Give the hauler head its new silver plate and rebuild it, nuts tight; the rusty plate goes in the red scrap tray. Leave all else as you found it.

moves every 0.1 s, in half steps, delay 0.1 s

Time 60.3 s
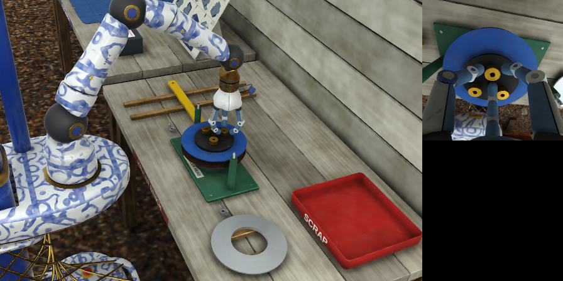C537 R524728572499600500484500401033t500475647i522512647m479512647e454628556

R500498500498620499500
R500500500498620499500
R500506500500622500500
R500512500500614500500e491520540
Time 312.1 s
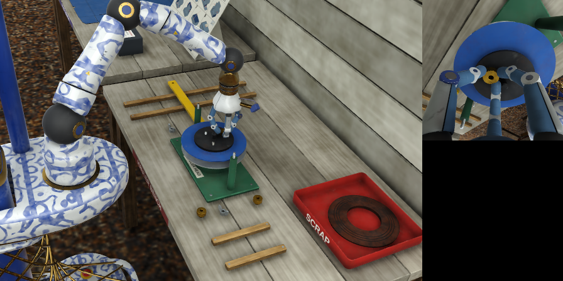C537 R524730571500600500420500440022t500479646i514509646m487515646e450635569

R500500504500494500500t500498500i501500499m498499499
R499496502500466500500t500498500i501500499m497499499
R499490502500422500500t500497500i501500499
R500488500500392500500t500499500m498500500
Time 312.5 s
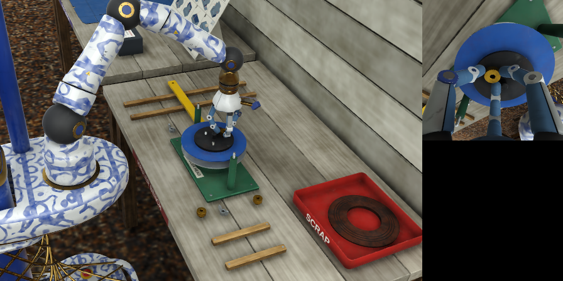C537 R524730572500600500432500427027t500477646i517511646m485516646e450634568

R500492500500382500500
R500498500499382502500i502501500m498500500
R500500500499382502500i503501501m497498501
R500500500500382500500t500499501i504501501m496497501
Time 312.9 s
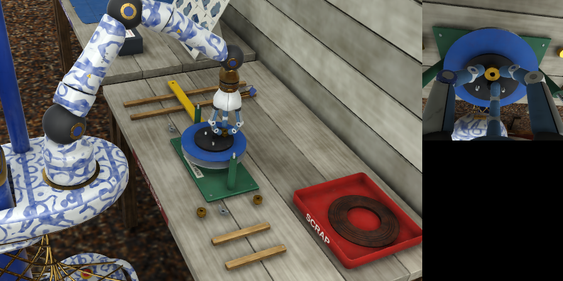C537 R524729572499600499510500401029t500476646i518511645m483516646e452630561

R500500500500382500500
R500498500500384500500
R500498500502382501500
R500504500502382501500
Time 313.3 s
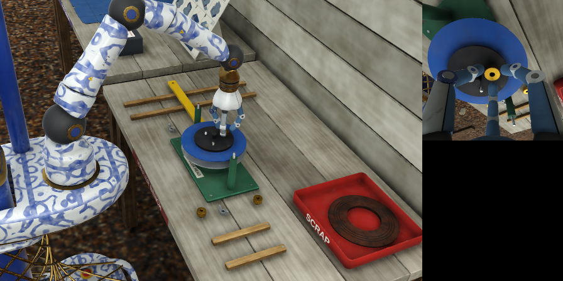C537 R524728572500600499582500443032t500475647i521512646m480513647e454628555

R501512498500384500500
R500514500500412500500
R500506500500458500500
hold
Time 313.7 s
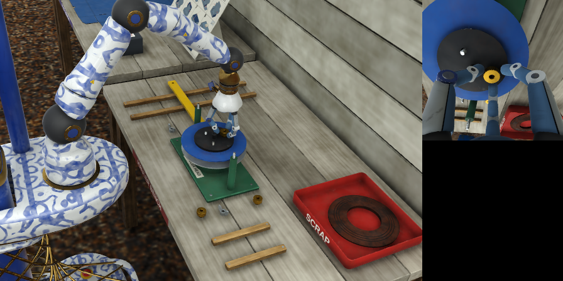C537 R524730572500600500599500511032t500476647i521512646m479513647e457628550

hold
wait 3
Rt500501499m501499500
R500500496499504502500t500506500i496498500m504497500
Rt500505500
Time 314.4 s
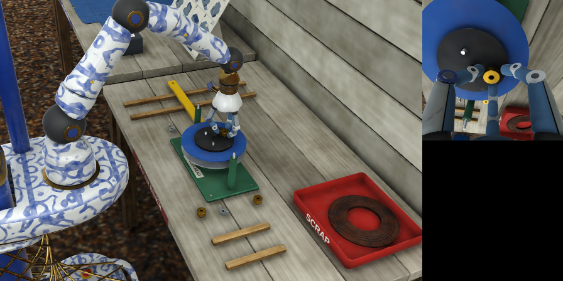C537 R524730572500600500599500512032t500476647i521512646m480512647e457628550

R500500496500504500500t500505500m504497500
R500500500500504500500t500499500i496498500m504497500
R500500500500512500500t500504498i497498498m503497498
R500500500500548500500t500509496i491495496m509494495e492504518
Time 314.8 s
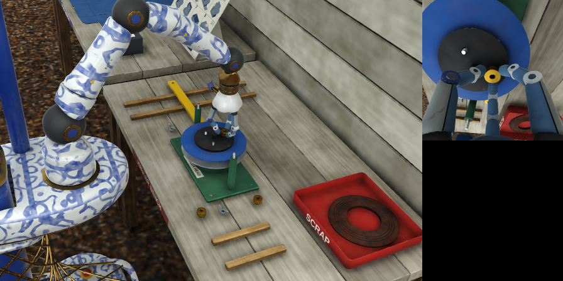C537 R524730572499600500600501509025t500479647i518510647m483510647e458628550

R500500500500588500500t500512495i489494494m511493493
R500500500498608499500i488495495
R500498500498612499500t500510496i488497495m508490495
R500498500500614500500i487500495m506488495
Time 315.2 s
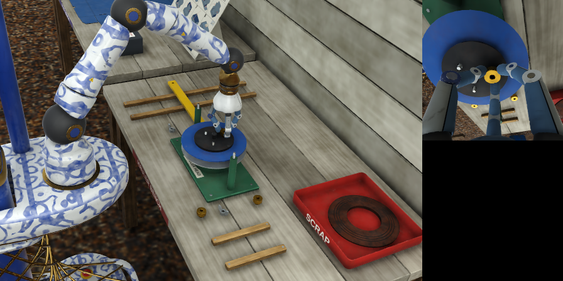C537 R524731572499600500586500449023t500480646i518505646m487514646e456629554

R501498498501614498500t500511495i485502495m506483494
R500498500501612498500t500510496i487502496m504484495
R498500499500612500500t500512495i487500495m505482494
R498500499500614500500t500513494i486498494m507481493
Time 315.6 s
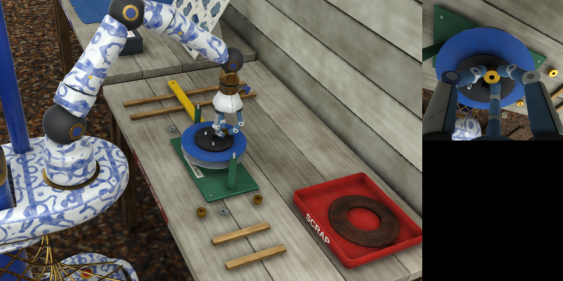C537 R525730572500600500521500402022t500480647i515509646m487514646e454630559

R497500501500612500500t500515493i487495493m508480492
R499500502500614500500i485496493
R499500502500614500500i487496494m507479492
R499500502500614500500i486499494m506477492e487522538
